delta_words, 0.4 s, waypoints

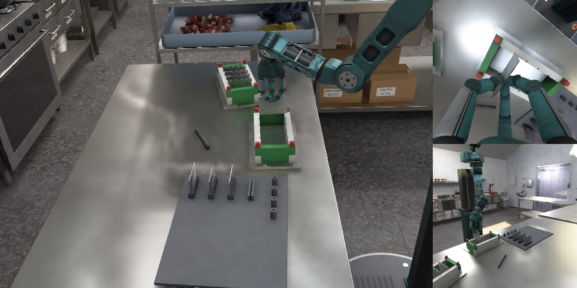R 142 797 1470, 5 100 4, -3 5 -100, 0, tips 0 -10 152, 6 3 151, -6 3 152. Base. Camera 953, -4 55 83, 100 6 0

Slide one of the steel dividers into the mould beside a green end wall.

R down 8 near 1 tipaway 0t500512493i485491490m515492490 B500500500
